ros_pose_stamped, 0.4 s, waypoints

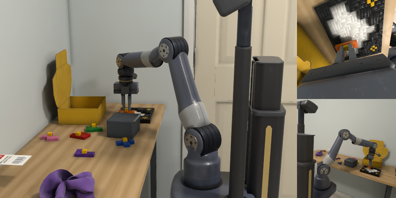R 413 -347 51, 0 0 -100, -100 -1 0, 15. Base. Camera 75 1483 585, 12 -96 -26, -99 -13 -1
pose: {position: {x: 0.4133, y: -0.3467, z: 0.0508}, orientation: {x: 0.709, y: -0.705, z: 0.000, w: 0.001}}
gripper: {position: 0.0147}
base: {forward: 0.0000, left: 0.0000, turn_left: 0.000}

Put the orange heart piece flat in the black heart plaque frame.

pose: {position: {x: 0.4133, y: -0.3467, z: 0.0408}, orientation: {x: 0.713, y: -0.701, z: 0.001, w: 0.002}}
gripper: {position: 0.0000}
base: {forward: 0.0002, left: -0.0001, turn_left: 0.001}
